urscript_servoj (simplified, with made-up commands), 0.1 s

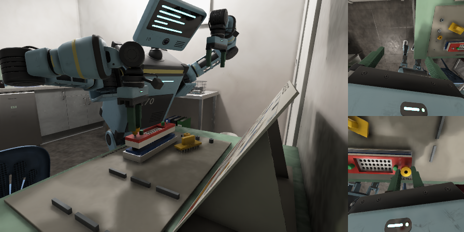R joints 136 68 -94 121 -79 97 -157, 418 -322 119, 0 0 -100, 50 -86 0, 27. L joints 160 41 -87 109 -50 106 -106, 370 177 322, 0 0 -100, 0 -100 0, 110. Torso joints 379. Base. Camera 898 -627 282, -69 68 -23, 70 71 2
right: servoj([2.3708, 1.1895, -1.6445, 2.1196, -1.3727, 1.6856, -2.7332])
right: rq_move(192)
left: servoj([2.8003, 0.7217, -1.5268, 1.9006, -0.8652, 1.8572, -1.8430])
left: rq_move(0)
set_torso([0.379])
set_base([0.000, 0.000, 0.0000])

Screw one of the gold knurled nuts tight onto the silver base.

right: servoj([2.3670, 1.1858, -1.6454, 2.1179, -1.3796, 1.6804, -2.7317])
right: rq_move(255)
